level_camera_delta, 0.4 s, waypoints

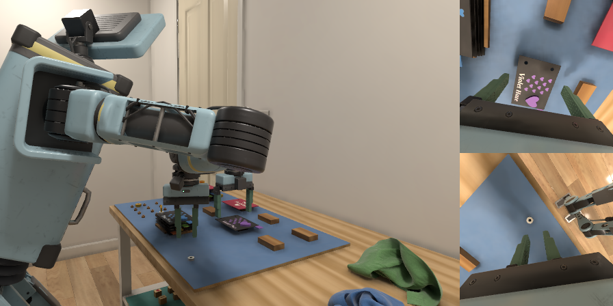R -106 290 788, 1 100 -9, -99 0 -11, 28. L 15 299 1013, -1 100 1, 84 0 54, 107. Base. Camera 358, 0 11 99, 100 -1 0

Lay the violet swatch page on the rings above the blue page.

R513532473497510500500 L503515495500504499500 B500500500
